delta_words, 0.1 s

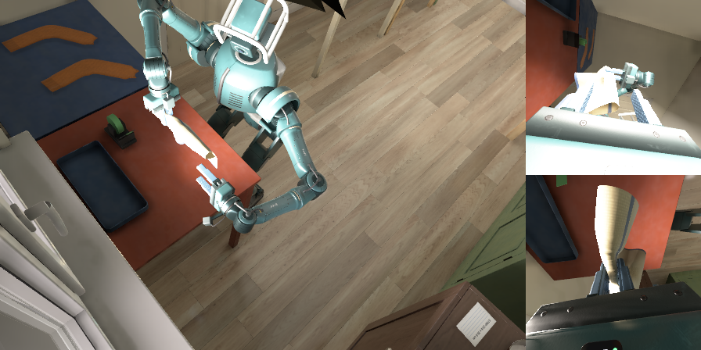R -164 1068 839, 13 98 -15, 68 2 73, 15. L -30 1057 623, -69 -1 72, 1 -100 0, 68. Base. Camera 1331, 14 85 51, 99 -16 0

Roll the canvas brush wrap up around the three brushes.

R right 1 tipaway 3 cw 19 tipright 6 close 15 L right 0 tipaway 0 B500500500
